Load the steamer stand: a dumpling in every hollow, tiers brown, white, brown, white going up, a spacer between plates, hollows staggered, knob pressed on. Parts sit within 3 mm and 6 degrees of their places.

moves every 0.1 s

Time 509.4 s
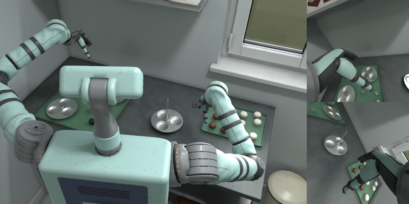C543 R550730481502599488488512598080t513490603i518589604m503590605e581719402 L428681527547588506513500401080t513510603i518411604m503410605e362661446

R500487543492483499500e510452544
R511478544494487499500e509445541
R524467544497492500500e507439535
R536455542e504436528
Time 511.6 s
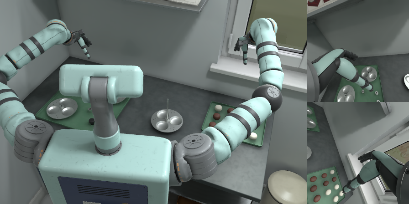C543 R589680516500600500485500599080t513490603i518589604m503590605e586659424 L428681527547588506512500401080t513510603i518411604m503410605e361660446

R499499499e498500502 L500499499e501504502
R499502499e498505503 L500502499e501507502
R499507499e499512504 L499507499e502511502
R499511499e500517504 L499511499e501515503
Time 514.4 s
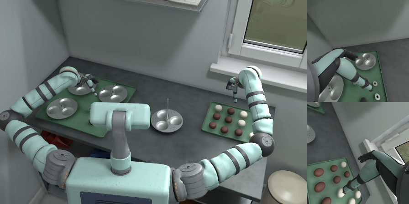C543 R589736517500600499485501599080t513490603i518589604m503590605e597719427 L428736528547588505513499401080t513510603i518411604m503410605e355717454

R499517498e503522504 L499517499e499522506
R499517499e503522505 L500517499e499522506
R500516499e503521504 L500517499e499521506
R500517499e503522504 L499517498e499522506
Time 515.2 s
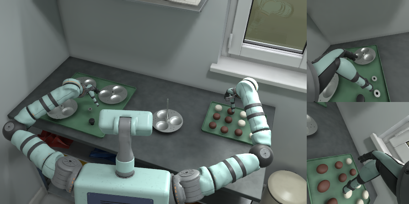C543 R589752516500600499485501599080t513490603i518589604m503590605e601737428 L428752527548588505513499401080t513510603i518411604m503410605e353734457

R499510498501500500500e502521505 L499510498501500500500e499521507
R500505497e502516504 L499506498e500516506
R500500497e500508503 L500500497e501508504
R499498497
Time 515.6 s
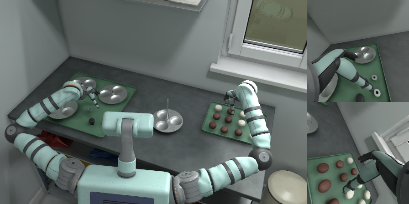C543 R589754516500600500485500599080t513490603i518589604m503590605e602743428 L428754527547588506513500401080t513510603i518411604m503410605e352740459

hold
L499501499
hold
hold
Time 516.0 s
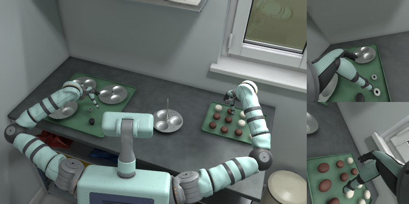C543 R589754516500600500485500599080t513490603i518589604m503590605e602742428 L427754527547588506513500401080t513510603i518411604m503410605e352740458

hold
Li499500500m500511500
Li497500500m500533492
R500499499 Li496500500m501547473
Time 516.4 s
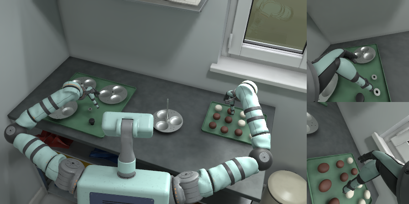C543 R589754515500600500485500599080t513490603i518589604m503590605e602742428 L427754527547588506513500401075t513510603i516411604m503434601e352740458

Li496500500m502538461
Lm502519467
L500499499
hold
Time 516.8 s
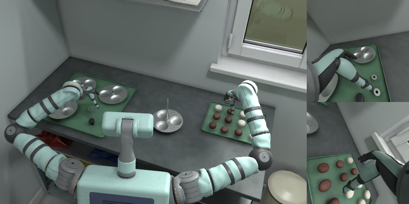C543 R589754516500600500485500599080t513490603i518589604m503590605e602742428 L428754527547588506513500401060t513511603i513412604m505463564e352740458

hold
Lm500500499
Ri499500500m500489500
Ri497500500m500467492
Ri496500500m501453473
Ri496500500m502461461
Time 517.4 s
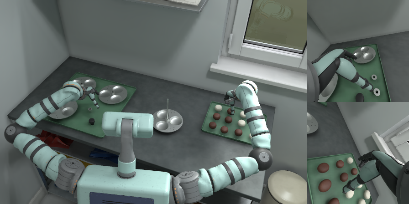C543 R589754516500600500485500599070t513490603i515589604m503556596e602742428 L428754527547588506513499401060t513511603i513412604m505463562e352740458

Rm502481467
hold
Rm500499494
hold
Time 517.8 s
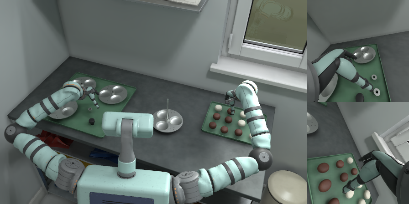C543 R589754516500600500485500599060t513489603i513588604m505537563e602742428 L428754527547588506513499401060t513511603i513412604m505463562e352740458

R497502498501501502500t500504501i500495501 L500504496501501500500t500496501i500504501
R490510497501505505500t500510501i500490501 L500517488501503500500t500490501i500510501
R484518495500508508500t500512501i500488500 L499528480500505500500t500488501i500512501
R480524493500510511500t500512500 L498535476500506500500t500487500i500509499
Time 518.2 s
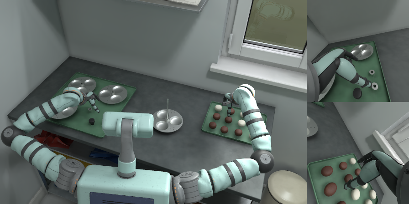C543 R585759515493600500491499600046t513498605i513577606m505536563e603743424 L428761522548588504509500400046t513502605i513423606m505463562e349740454

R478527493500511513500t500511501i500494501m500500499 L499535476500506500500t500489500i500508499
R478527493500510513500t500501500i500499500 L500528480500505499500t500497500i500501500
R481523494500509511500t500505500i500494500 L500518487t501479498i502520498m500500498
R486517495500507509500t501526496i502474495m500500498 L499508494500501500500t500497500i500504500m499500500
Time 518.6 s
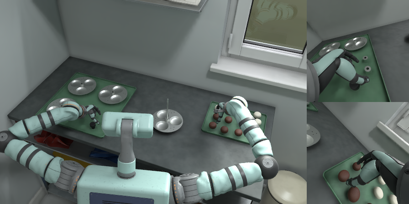C543 R575770512476597502507499600035t513506605i513571606m505537562e604742417 L428774514549587502502501400029t513490605i513432606m505463562e346738446

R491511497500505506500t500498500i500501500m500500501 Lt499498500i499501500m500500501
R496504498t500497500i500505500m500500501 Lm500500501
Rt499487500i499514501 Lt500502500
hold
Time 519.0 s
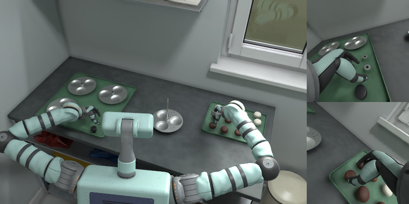C543 R572774512471596504512500599030t513510605i513569605m505536562e605741416 L428775514548588502502501400026t513488605i512434606m505463562e346738445

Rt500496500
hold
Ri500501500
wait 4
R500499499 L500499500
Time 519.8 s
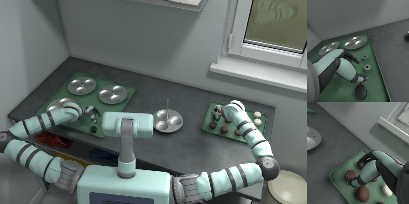C543 R572774512471596503512500599036t513506605i513572606m505537562e605741416 L428775514548588501502501400027t513488605i512434606m505463562e346738445

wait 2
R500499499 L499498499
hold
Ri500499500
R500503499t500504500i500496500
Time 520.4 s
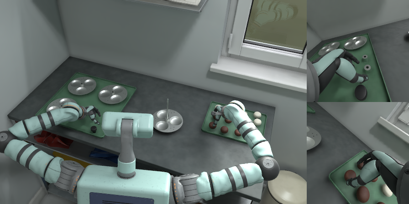C543 R572774512471596503512500599036t513506605i513572606m505537562e605741416 L428775514548588501502501400027t513488605i512434606m505463562e346738446

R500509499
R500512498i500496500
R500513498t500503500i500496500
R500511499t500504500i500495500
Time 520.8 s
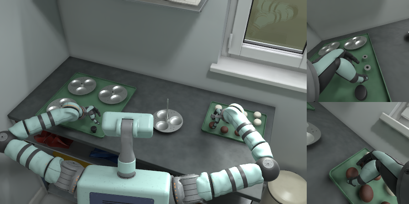C543 R572779512471596503512500599030t513509605i513567606m505537562e605742416 L428775514548588501502501400027t513488605i512434606m505463562e346738446

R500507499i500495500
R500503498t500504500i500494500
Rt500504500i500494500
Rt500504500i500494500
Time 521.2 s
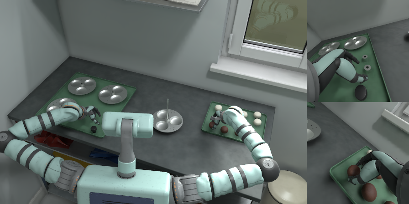C543 R573782511471596503512500599022t513514605i513561606m505537562e605743415 L428775514548588501502501400027t513488605i512434606m505463562e346738446

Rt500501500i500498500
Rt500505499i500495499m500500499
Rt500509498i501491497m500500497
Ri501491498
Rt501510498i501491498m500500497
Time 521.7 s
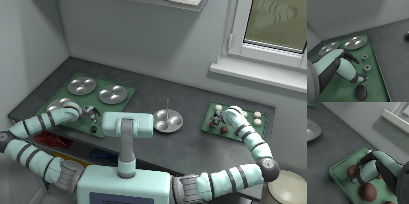C543 R573782512471596503512500599020t513515604i513558605m505537560e605743415 L428775514548588501502501400027t513488605i512434606m505463562e346738446

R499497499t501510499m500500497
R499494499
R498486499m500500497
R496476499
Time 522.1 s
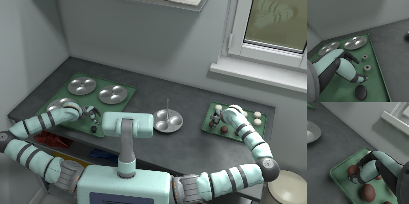C543 R572779512471596503512500599018t513517604i513558605m505537557e605742416 L428775514548588501502501400027t513488605i512434606m505463562e346738446

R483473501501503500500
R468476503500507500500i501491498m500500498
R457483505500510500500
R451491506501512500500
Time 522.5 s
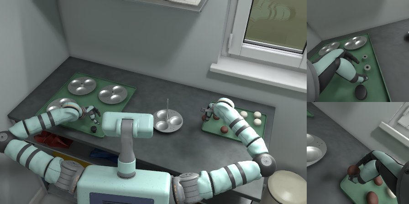C543 R560770513471596506521500598017t513517604i513557605m505537554e603744424 L428775514548588502502501400027t513488605i512434606m505463562e346738446

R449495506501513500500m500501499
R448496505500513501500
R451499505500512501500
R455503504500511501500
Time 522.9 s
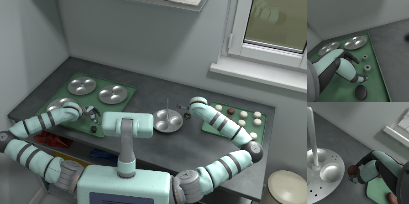C543 R537769516473596512539500592017t513517604i513557605m505538553e596748443 L428775514548588501502501400027t513488605i512434606m505463562e346738446

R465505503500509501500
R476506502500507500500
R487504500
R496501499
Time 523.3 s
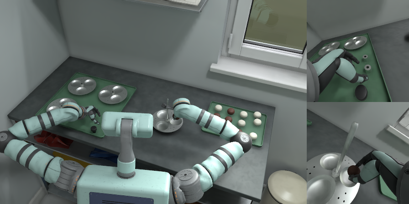C543 R526772517475596514548500588017t513517604i513557605m505538553e589748453 L428775514548588501502501400027t513488605i512434606m505463562e346738446

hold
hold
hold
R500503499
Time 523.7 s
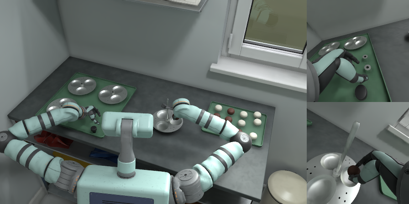C543 R526772517474596514548500588017t513517604i513557605m505538553e589748453 L428775514548588501502501400027t513488605i512434606m505463562e346738445

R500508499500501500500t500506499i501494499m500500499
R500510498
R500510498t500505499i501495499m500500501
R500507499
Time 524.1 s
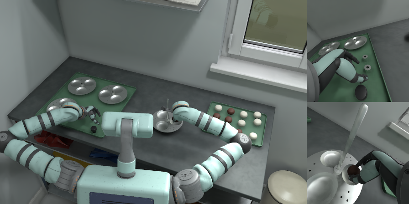C543 R526777517475596515549500587017t513517604i513557605m505538553e589750453 L428775514548588501502501400027t513488605i512434606m505463562e346738445

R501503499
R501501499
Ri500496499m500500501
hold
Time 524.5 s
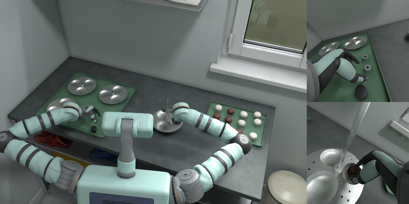C543 R526778517474596515549500587018t513517604i513557605m505538554e589751453 L428775514548588501502501400027t513488605i512434606m505463562e346738445

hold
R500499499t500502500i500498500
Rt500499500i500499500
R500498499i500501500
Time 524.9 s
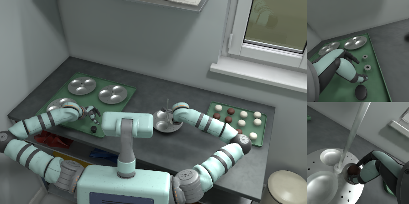C543 R526778517474596515549500587019t513516604i513558605m505538555e589751453 L428775514548588501502501400027t513488605i512434606m505463562e346738445

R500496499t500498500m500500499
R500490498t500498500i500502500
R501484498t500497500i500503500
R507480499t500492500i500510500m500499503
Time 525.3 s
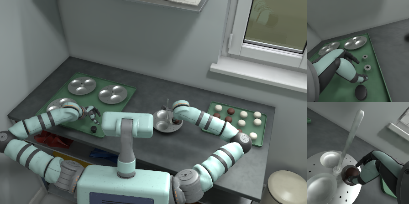C543 R526774517474596515549500587023t513513604i513561605m505538554e589749453 L428775514548588501502501400027t513488605i512434606m505463562e346738445

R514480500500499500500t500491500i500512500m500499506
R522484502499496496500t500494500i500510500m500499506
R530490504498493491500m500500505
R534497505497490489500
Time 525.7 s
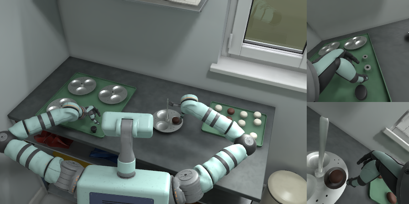C543 R537769519482598511542498591035t512506605i513572605m505536561e592746448 L428775514548588501502501400027t513488605i512434606m505463562e346738445

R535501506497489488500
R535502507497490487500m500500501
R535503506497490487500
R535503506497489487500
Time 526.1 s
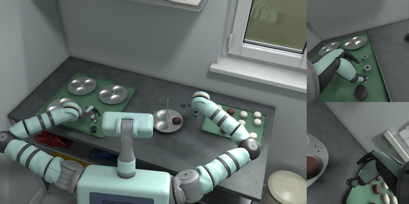C543 R553770522499600504526496597036t512506604i513572605m505536562e596747443 L428775514548588501502501400027t513488605i512434606m505463562e346738445

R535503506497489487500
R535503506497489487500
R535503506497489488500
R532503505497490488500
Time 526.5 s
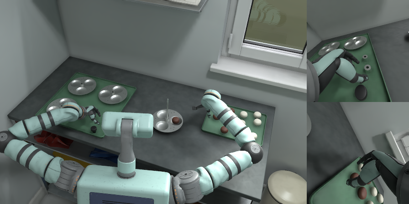C543 R570773525518598501508498600036t512506604i513572605m505536562e597749440 L428775514548588501502501400027t513488605i512434606m505463562e346738445

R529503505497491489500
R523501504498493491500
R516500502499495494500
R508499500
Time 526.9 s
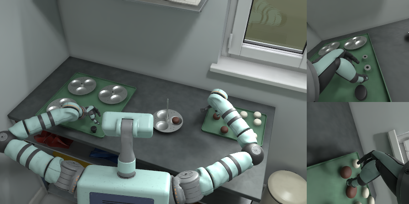C543 R579774527529596500498500600036t512506604i513572605m505536562e598750439 L428775514548588501502501400027t513488605i512434606m505463562e346738445

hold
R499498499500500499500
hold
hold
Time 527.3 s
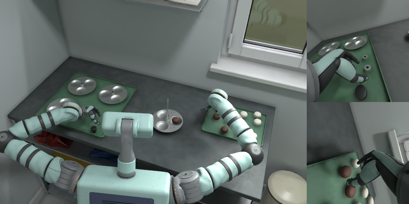C543 R579774527529596500498500600036t512506604i513572605m505536562e598750439 L428775514548588501502501400027t513488605i512434606m505463562e346738445

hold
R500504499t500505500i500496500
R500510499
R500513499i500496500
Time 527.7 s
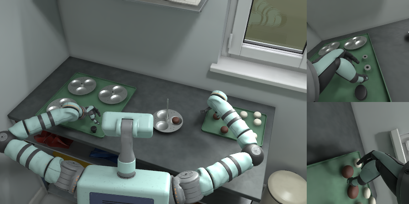C543 R579777527529596500498500600030t513510605i513569605m505536562e598750439 L428775514548588501502501400027t513488605i512434606m505463562e346738445

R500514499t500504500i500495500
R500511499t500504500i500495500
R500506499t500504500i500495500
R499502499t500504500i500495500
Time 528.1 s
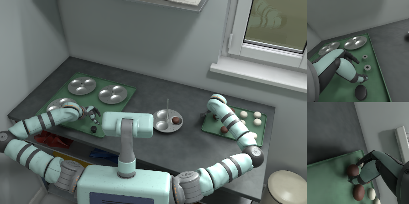C543 R579782527529596500498500600023t513514605i513564606m505536562e599752438 L428775514548588501502501400027t513488605i512434606m505463562e346738445

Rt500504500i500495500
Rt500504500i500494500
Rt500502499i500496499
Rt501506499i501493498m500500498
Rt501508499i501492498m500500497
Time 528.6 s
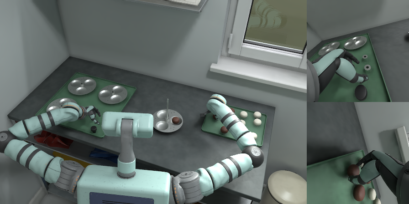C543 R579782527529596500498500600020t513515604i513560605m505536561e599753438 L428775514548588501502501400027t513488605i512434606m505463562e346738445

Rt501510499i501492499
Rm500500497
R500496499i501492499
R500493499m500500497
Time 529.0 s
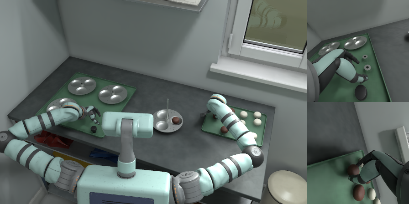C543 R579781527529596500498500600018t513517604i513560605m505537558e599752438 L428775514548588501502501400027t513488605i512434606m505463562e346738445

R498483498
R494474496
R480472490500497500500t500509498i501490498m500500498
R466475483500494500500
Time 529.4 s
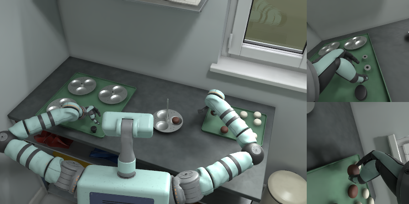C543 R573771525529596502495500600017t513518604i513559605m505537555e598749439 L428775514548588501502501400027t513488605i512434606m505463562e346738445

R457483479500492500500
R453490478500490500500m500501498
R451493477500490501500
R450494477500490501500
